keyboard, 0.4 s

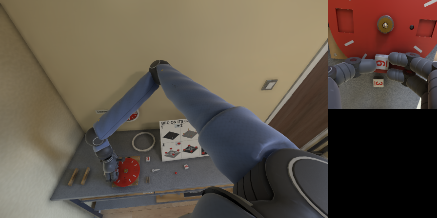R -312 803 341, -4 100 3, 9 3 -100, 17, tips 0 -21 159, 15 19 160, -15 19 160. Base. Camera 842, 0 63 77, 100 0 0

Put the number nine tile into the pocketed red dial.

> f12 x15 thumb 0 6 -4 index 0 -6 -4 middle 0 -5 -3
